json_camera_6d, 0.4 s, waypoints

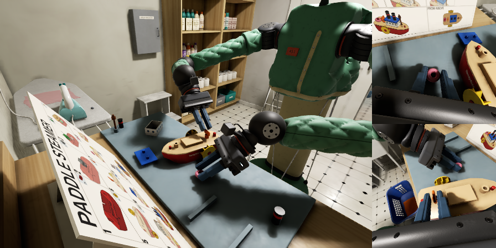R 66 8 621, 35 89 -30, -89 22 -39, 15. L 44 133 513, -78 59 22, -12 -49 87, 28. Camera 1300, 1 -88 -48
{"right": {"position": [0.066, 0.008, 0.621], "rotation": [0.286, -0.403, -0.869, -0.892, 0.218, -0.395], "gripper": 0.015}, "left": {"position": [0.044, 0.133, 0.513], "rotation": [-0.617, -0.648, -0.447, -0.117, -0.486, 0.866], "gripper": 0.028}}

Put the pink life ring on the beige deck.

{"right": {"position": [0.003, -0.032, 0.642], "rotation": [0.181, -0.363, -0.914, -0.957, 0.150, -0.250], "gripper": 0.025}, "left": {"position": [0.058, 0.059, 0.513], "rotation": [-0.621, -0.640, -0.452, -0.133, -0.483, 0.865], "gripper": 0.022}}
